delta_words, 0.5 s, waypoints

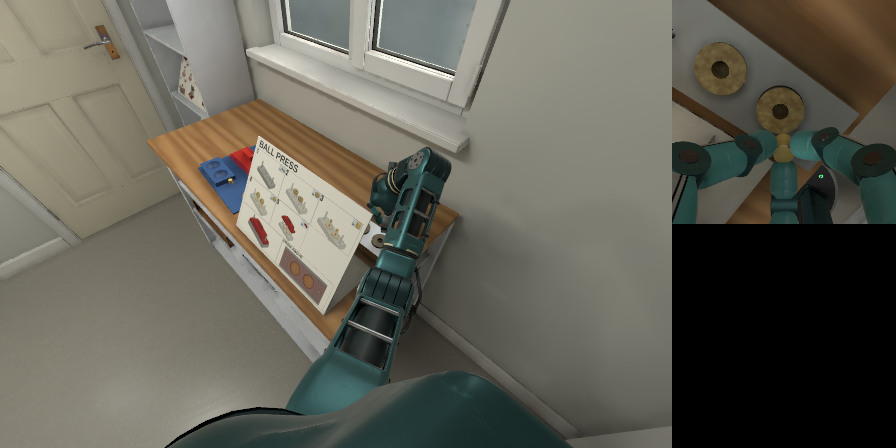R 132 567 503, 2 100 7, 76 3 -64, 11, tips 0 -15 152, 12 7 153, -12 7 153. Base. Head -45 49. Camera 688, 0 75 66, 100 0 0

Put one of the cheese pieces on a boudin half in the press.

R left 1 down 50 away 3 tipnear 4 ccw 3 tipleft 1 close 11t500503498i497496499m504496498 B501500500 E501500
